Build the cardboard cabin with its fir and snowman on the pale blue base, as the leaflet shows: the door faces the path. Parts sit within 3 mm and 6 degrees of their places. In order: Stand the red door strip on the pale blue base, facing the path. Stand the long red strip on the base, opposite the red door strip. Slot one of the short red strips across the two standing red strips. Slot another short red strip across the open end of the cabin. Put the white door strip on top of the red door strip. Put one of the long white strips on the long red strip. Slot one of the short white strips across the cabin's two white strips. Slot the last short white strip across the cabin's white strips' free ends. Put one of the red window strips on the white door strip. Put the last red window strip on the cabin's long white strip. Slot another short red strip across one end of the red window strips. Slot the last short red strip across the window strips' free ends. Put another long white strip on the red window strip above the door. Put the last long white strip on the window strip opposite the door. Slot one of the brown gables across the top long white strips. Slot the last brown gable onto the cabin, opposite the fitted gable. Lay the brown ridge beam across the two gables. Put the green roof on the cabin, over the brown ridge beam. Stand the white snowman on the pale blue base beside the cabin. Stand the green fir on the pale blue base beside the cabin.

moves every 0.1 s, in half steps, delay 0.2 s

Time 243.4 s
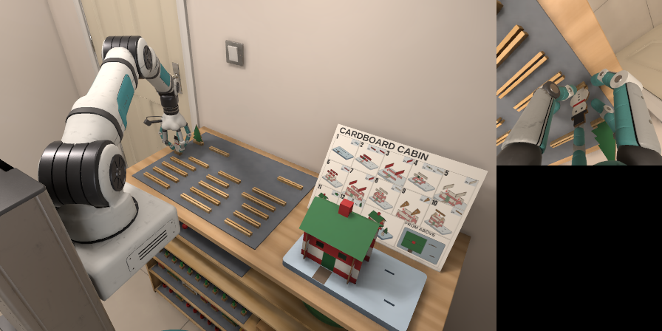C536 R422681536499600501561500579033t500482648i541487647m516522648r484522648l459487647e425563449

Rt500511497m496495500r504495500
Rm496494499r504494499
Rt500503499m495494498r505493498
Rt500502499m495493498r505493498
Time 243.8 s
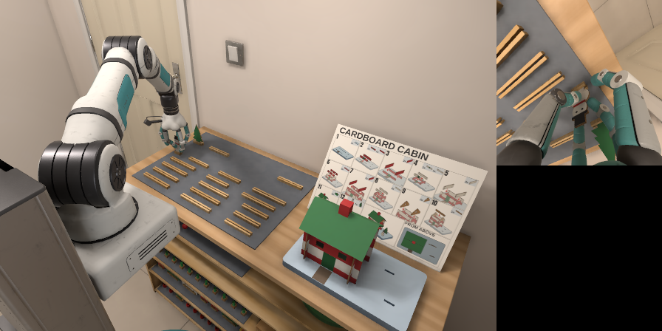C536 R422681536499600501561500579015t500494645i541487647m512517648r488517648l459487647e425563449

R502498498t500503498m495493497r505493497
Rm495493497r505493497
Rm494493496r506492496
Rm494492496r506492495
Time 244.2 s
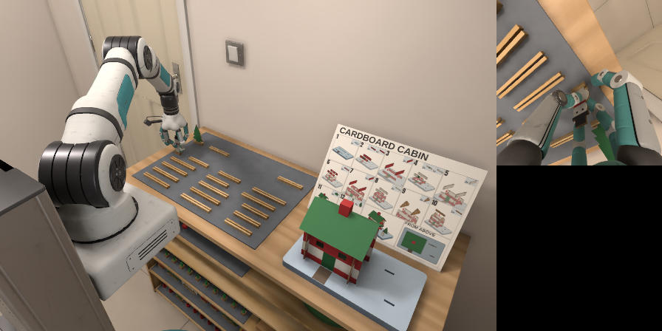C536 R423681536499600501561500579005t500495645i541487647m508510646r492510646l459487647e425563449

R498494496t500504499m495493496
R498492494
R500486496t500506498
R500476496t500507496
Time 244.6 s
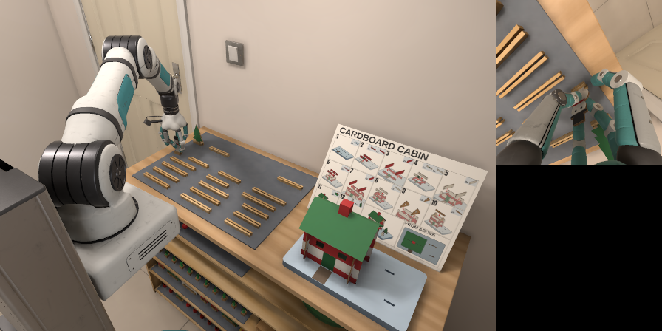C536 R422680535499600501561500579003t500493646i541487647m507508646r493508645l459487647e425562448

R500464498
R500458498
R500472496
hold
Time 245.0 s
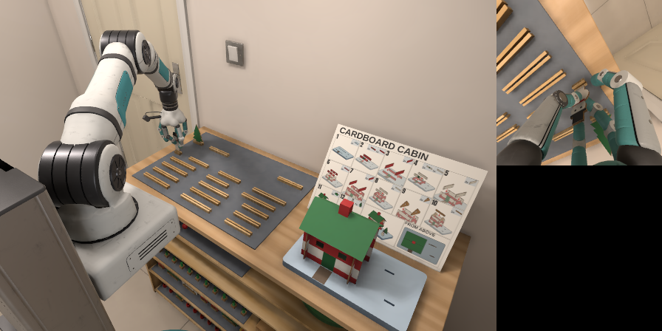C536 R422674535499600501561500579002t500494646i541487647m506508646r493508645l459487647e425558447

hold
hold
R507484486
R516472473
R527470453
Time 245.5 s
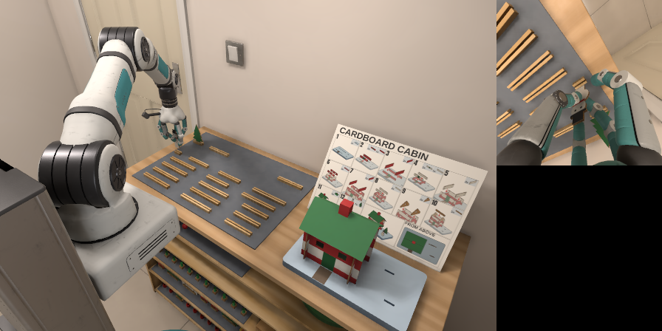C536 R422673535499600500561500579002t500494646i541487647m506508646r493508645l459487647e425556446

R536476434
R547480414
R556486399498500500500
R560488393
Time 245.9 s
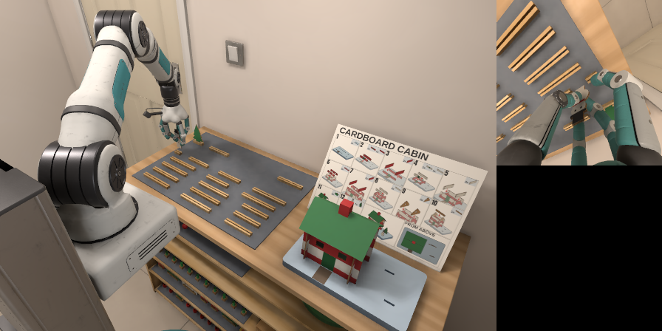C536 R429667524499600501561500579002t500494646i541487647m506508646r493508645l459487647e429542439

R560490393498500502500
R560490391
R560490391
R558490391
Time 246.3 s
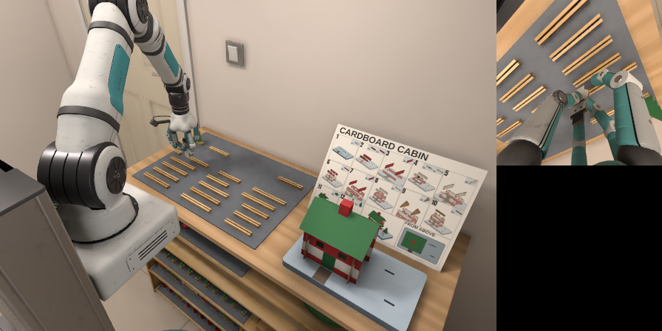C536 R442665501498600500561501579002t500494646i541487647m506508646r493508645l459487647e436528428

R558490391
R560490393
R560490393
R560490391496500500500
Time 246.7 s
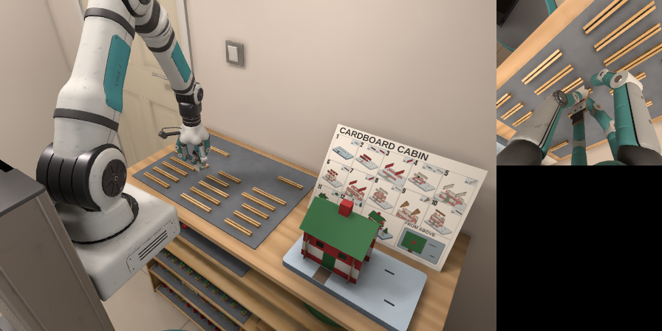C536 R455663477498600500561501579002t500494646i541487647m506508646r493508645l459487647e442518416

R560490391
R560490393
R560490393
R562490393
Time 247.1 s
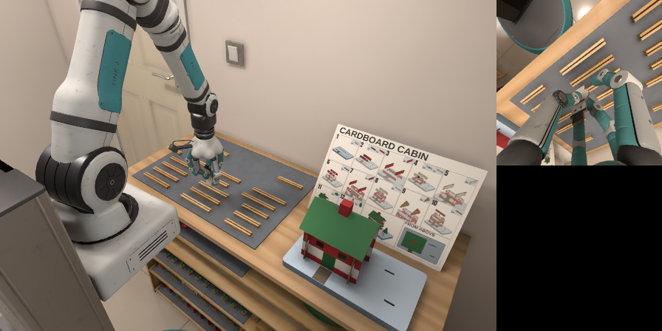C536 R468662454498600499561502579002t500494646i541487647m506508646r493508645l459487647e447512404

R562490393
R564492395
R566492396
R568490396
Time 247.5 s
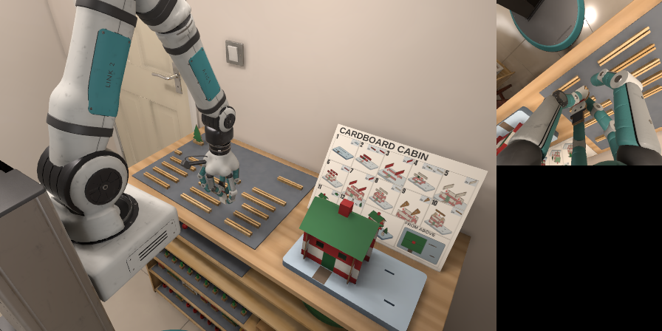C536 R482660430497600499561502579002t500494646i541487647m506508646r493508645l459487647e452508392

R570490398496500500500
R572490400
R576490402
R578490402
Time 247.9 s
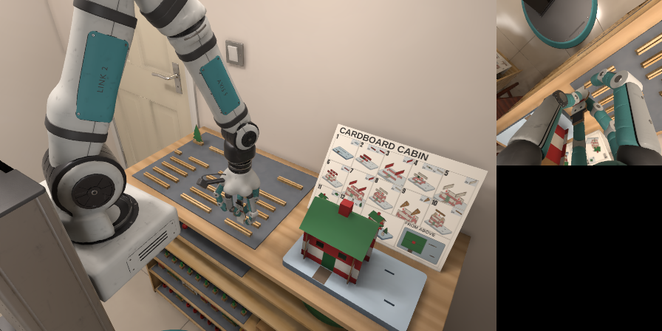C536 R497658408497600499561503579002t500494646i541487647m506508646r493508645l459487647e457506381

R579492404
R583490409
R589490413
R593490417496502500500
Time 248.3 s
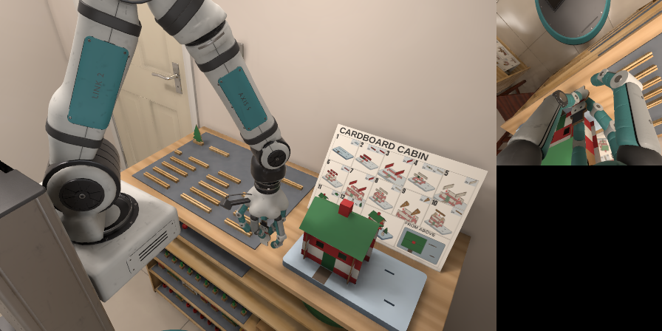C536 R513656387497600499561503579002t500494646i541487647m506508646r493508645l459487647e464508372

R597490421
R602490430
R608490440
R613490456
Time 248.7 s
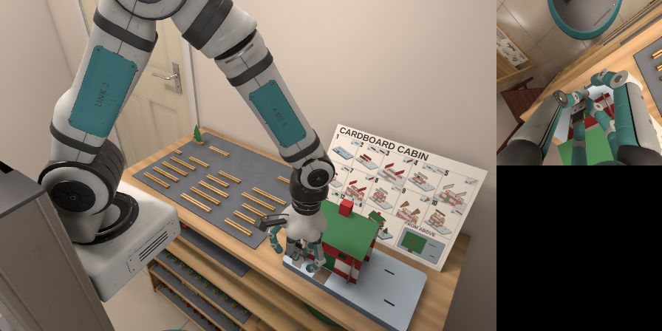C536 R534654369496600498561504579002t500494646i541487647m506508646r493508645l459487647e474513366

R616492468
R619492481
R619494489498500500500
R618504495
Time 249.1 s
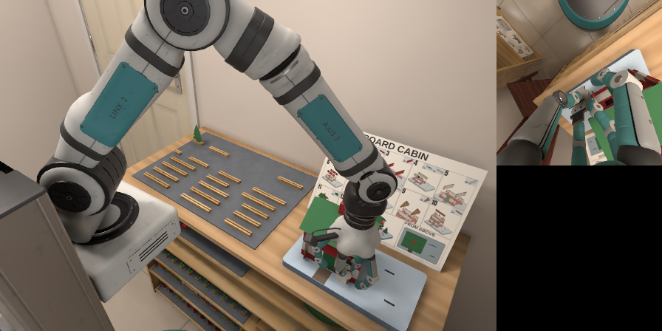C536 R559652360496600497561504579002t500494646i541487647m506508646r493508645l459487647e487523363

R610522498
R580558506
R545588515498500498500
R515586515
